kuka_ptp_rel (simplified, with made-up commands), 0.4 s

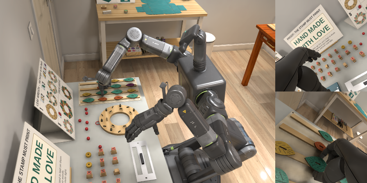R joints 123 20 -132 84 98 -94 149, 548 -239 842, 0 -2 -100, -11 -99 2, 21, tips 15 22 125, 15 72 126, 6 44 73, -10 40 65, -21 39 59. L joints 120 76 -62 109 89 -101 32, 425 384 1109, 2 0 -100, -100 0 -2, 96, tips 15 12 123, 21 -106 124, 4 -106 125, -13 -107 122, -28 -104 102. Torso joints 183. Base. Camera 597 1098 1898, -16 -77 -62, -98 17 3

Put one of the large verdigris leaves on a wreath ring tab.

R: PTP_REL {A1 4.98, A2 1.32, A3 2.32, A4 6.26, A5 -1.53, A6 -1.22, A7 -3.99}
R: GRIP(5.4)
R: SET_thumb({thumb_x 0.0, thumb_y 1.9, thumb_z -0.1})
R: SET_index({index_x 0.0, index_y -2.3, index_z -0.1})
R: SET_middle({middle_x 0.1, middle_y 0.1, middle_z -1.8})
R: SET_ring({ring_x 0.0, ring_y 1.0, ring_z -0.8})
R: SET_little({little_x 0.2, little_y 0.0, little_z -1.5})
